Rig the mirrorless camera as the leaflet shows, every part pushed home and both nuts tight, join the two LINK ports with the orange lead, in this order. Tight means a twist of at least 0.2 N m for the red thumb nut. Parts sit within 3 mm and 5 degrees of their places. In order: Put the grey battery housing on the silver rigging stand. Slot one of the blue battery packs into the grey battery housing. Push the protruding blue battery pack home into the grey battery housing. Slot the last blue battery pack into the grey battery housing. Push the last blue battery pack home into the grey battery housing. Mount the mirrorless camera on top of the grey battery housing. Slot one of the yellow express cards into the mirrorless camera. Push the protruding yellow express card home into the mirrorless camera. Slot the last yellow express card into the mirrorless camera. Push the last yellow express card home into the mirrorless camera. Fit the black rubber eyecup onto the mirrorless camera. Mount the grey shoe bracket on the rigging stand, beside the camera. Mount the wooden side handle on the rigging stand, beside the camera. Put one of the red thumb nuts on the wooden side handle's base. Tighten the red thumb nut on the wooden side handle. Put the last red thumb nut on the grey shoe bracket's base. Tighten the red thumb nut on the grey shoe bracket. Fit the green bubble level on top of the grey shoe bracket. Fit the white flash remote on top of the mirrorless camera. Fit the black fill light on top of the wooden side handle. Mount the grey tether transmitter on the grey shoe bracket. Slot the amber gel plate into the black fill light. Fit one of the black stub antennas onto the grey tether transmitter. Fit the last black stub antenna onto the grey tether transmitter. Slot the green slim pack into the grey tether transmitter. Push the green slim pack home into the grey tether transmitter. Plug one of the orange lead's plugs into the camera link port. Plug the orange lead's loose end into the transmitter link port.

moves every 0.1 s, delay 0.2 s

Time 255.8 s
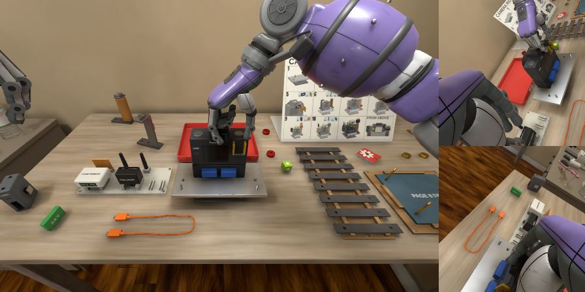C539 R508555331514598489401514493027t515517625i519575626m506544574r490540566e579527298 L432526301500600500437500422014t515468624i523439626m507438625r490460566e377519237 E500540

R501502506
R501503502i492502499
R500503499i493502499
R501504496i493502499
R501504495
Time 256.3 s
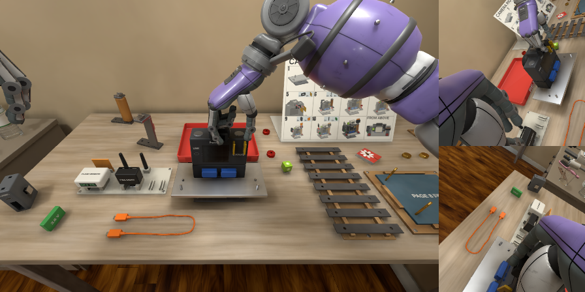C539 R508555329514598489401514494028t515517625i515575625m506544574r490540566e581528298 L432526301500600500437500422014t515468624i523439626m507438625r490460566e377519236 E500540

R501503493i496502499
R500502493
R500501494
Ri497501500
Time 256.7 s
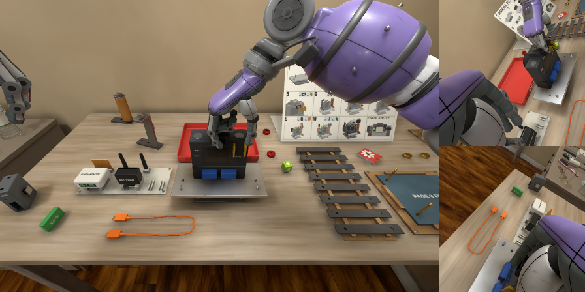C539 R508556326514598490401514496029t515517625i513577625m506544574r490540566e583528296 L432526301500600500437500422014t515468624i523439626m507438625r490460566e377519236 E500540

R500500498i500499501
Ri501498501
Ri502498500
hold
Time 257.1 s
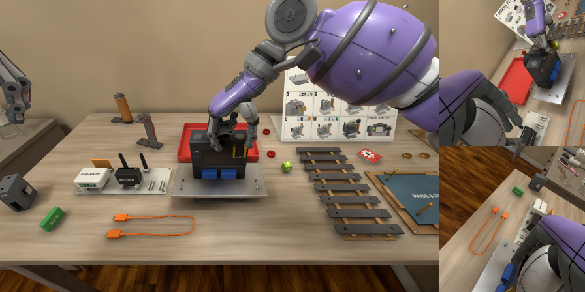C539 R508556325514598490401514496029t515517625i513578626m506544574r490540566e584529296 L432526301500600500437500422014t515468624i523439626m507438625r490460566e377519236 E500540

R500497499
R500492497
R500483495e501488499
R500476493
R500467496
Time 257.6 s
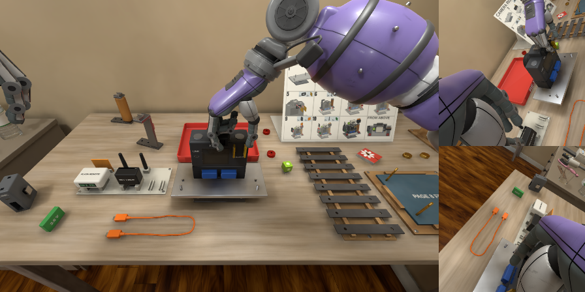C539 R508554324514598490401514496028t515517625i515577625m506544574r490540566e584527296 L432526301500600500437500422014t515468624i523439626m507438625r490460566e377519236 E500540

R500461503
R499462507
R499472506
R500484503
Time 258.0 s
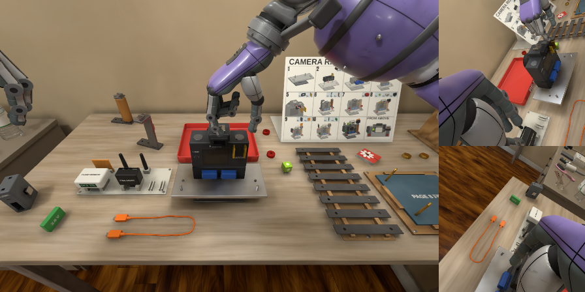C539 R508540324514598490401514496028t515517625i515577625m506544574r490540566e581519297 L432526301500600500437500422014t515468624i523439626m507438625r490460566e377519236 E500540

R501493501
R500498500
hold
hold
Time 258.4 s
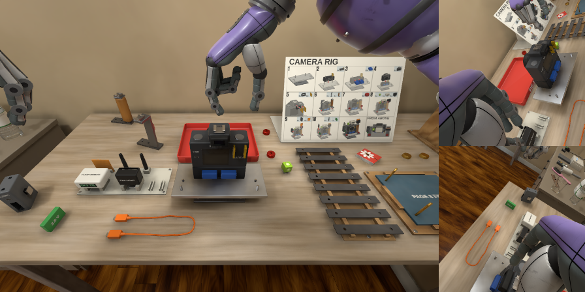C539 R508534325514598490401514496028t515517625i515577625m506544574r490540566e579517297 L432526301500600500437500422014t515468624i523439626m507438625r490460566e377519236 E500540

hold
hold
B502504500
B505511500
B509520500
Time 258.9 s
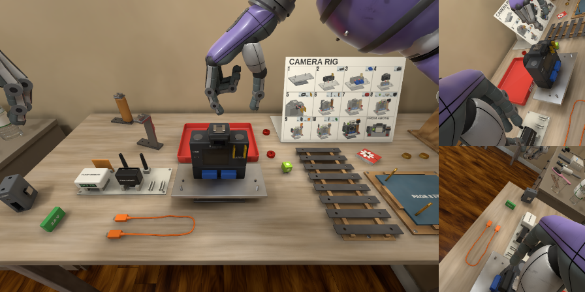C539 R508534325514598490401514496028t515517625i515577625m506544574r490540566e578517297 L432526301500600500437500422014t515468624i523439626m507438625r490460566e377519236 E500540

B511526501
B513531501
B514533501
B515534501
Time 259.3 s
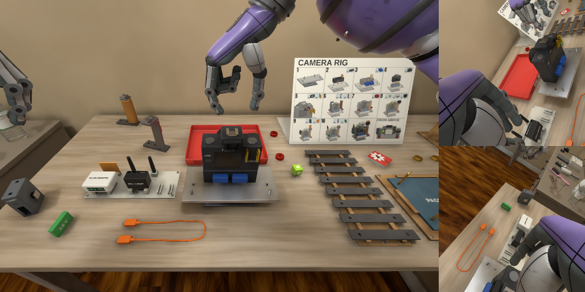C539 R508534325514598490401514496028t515517625i515577625m506544574r490540566e579517297 L432526301500600500437500422014t515468624i523439626m507438625r490460566e377519236 E500540

B514533501
B513532501
B511526500
B508520500
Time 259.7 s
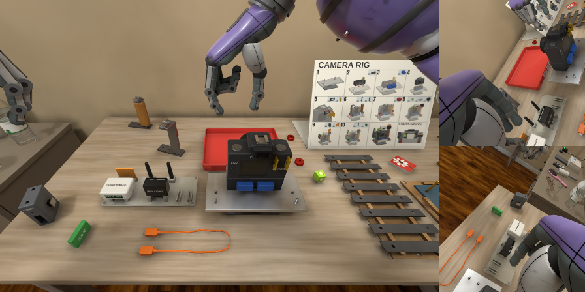C539 R508534325514598490401514496028t515517625i515577625m506544574r490540566e579517297 L432527301500600500437500422014t515468624i523439626m507438625r490460566e377519235 E500540

B505513500
hold
hold
hold
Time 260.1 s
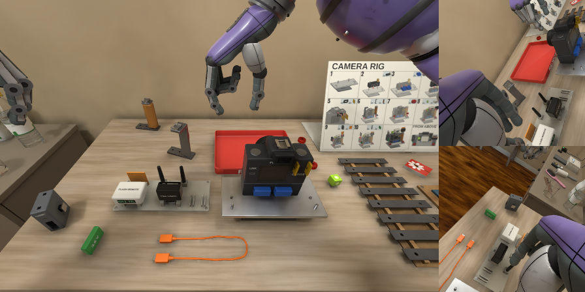C539 R508534325515598490401514496028t515517625i515577625m506544574r490540566e579517297 L432527301500600500437500422014t515468624i523439626m507438625r490460566e378519236 E500540

hold
hold
hold
hold
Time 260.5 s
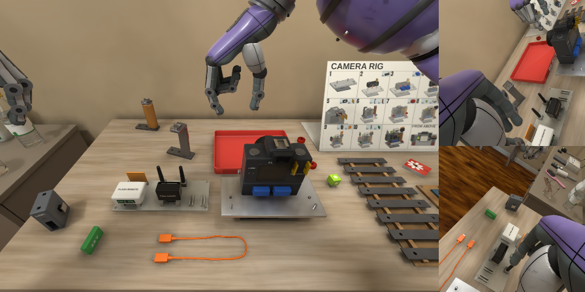C539 R508534325514598490401514496028t515517625i515577625m506544574r490540566e579517297 L432526301500600500437500422014t515468624i523439626m507438625r490460566e377519236 E500540

hold
Rt500499500i500501500m500500501
Rt500493501i501509502m499501512
Rt500483501i504518501m498513533
Rt500476499i507524499m499543547
Rt500478498i506518498m500557538
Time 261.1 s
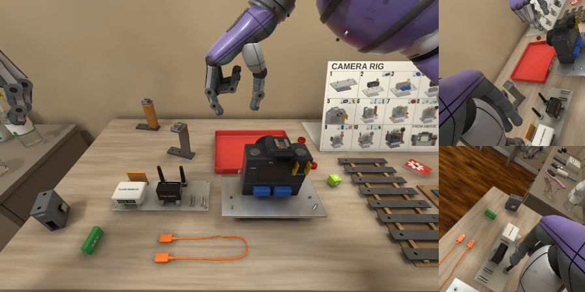C539 R508534325514598490401514496035t515513625i516582627m506543581r490540566e579517297 L432526301500600500437500422014t515468624i523439626m507438625r490460566e377519236 E500540

Ri505512498m502545517
Rm502526502
hold
Rt500499500
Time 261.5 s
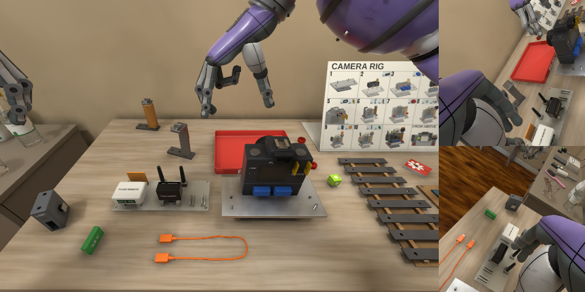C539 R508534325514598490401514496096t515489623i523605625m506599626r490540566e579517297 L432526301500600500437500422014t515468624i523439626m507438625r490460566e377519236 E500540

Rm500502500
R499500501t500506502i500498501m500498500
R494504507501502501500t500512502i500492501m500492500
R487509515502504501500t500513501i500488500m500488500
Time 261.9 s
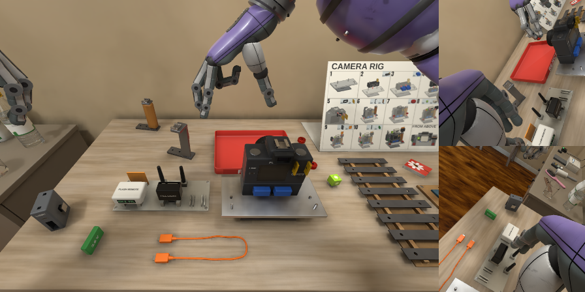C539 R508534325514598490401514496096t515488623i524604625m507606625r490540566e579517297 L432526301500600500437500422014t515468624i523439626m507438625r490460566e377519236 E500540

R478514525502507502500t500511500i500489500m500488500
R472518532503509503500i500491500m500488500
R469521536504510504500i500489500m500488500
R469520536504510504500t500502498i500489500m500488500
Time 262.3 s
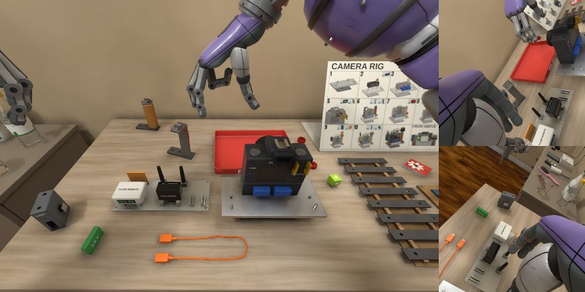C539 R501538333511599491401512504074t515503627i524591626m506593625r490540566e572519300 L432526301500600500437500422014t515468624i523439626m507438625r490460566e377519236 E500540

R469519535505511503500t500507500i500497500m500495500
R468521535505511503500t500506500i500501500m500499500e470504506
R468521536505510504500i500497499m500497499e468504505
R469521536504510504500t500499500i500499500m500498500e465505503
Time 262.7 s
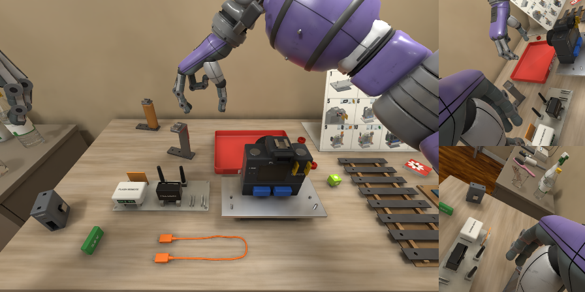C539 R488547347506600495402507519058t515508625i523582626m506581626r490540566e560521302 L432526301500600500437500422014t515468624i523439626m507438625r490460566e377519236 E500540

R473523531504509503500t500503500i500497500
R480525523504507502500m500499500
R489523513t500511499i500495499m500496499r500500498
R496516505t500502500i500499500m500499500r500500501
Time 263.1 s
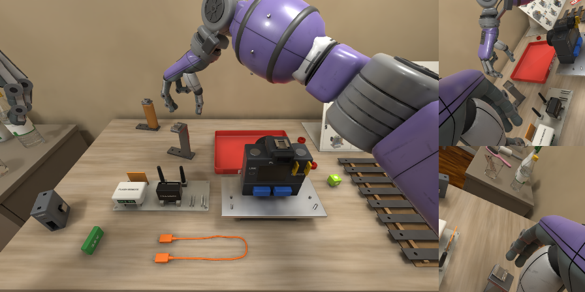C539 R476556360501600499405501532054t515511625i523580626m506580625r490540566e547524303 L432527301500600500437500422014t515468624i523439626m507438625r490460566e377519236 E500540

R500509501i500501500m500501500r500500501
Rt500497500r500500501
R500500500
hold
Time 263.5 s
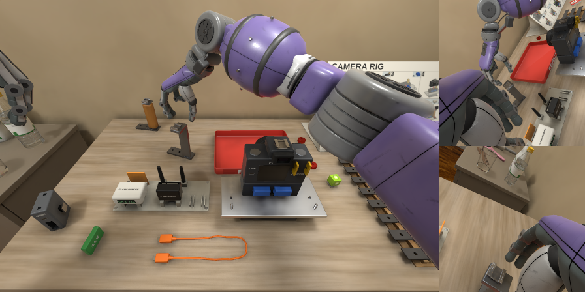C539 R474562363500600500406500533049t515515625i523579625m506579625r490540566e546527303 L432527301500600500437500422014t515468624i523439626m507438625r490460566e377519236 E500540

hold
R497503502
R494507503500501500500
R493511503
R493513503
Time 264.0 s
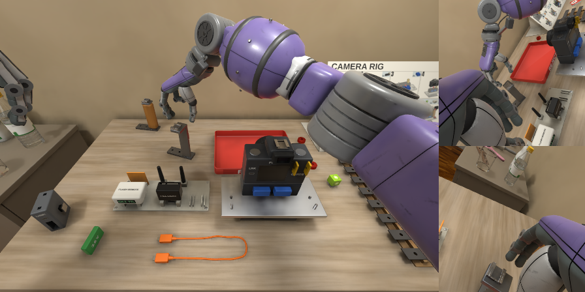C539 R473563363500600501406500534050t515514624i523579625m506579625r490540566e544527303 L432527301500600500437500422014t515468624i523439626m507438625r490460566e377519236 E500540

R496514502
R498513501
R500510500
R500507500
